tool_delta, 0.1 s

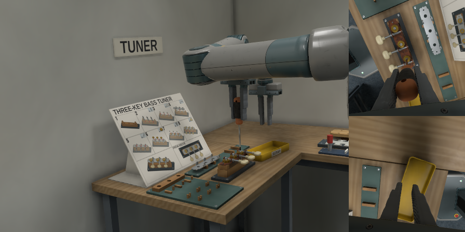R 367 348 1573, 1 100 -1, 81 -1 -59, 22. L 222 275 1374, 0 100 0, -66 0 75, 33. Base. Camera 475, -1 19 98, 100 6 0

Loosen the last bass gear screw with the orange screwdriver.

R500500499 L500500496500500553490 B500500500
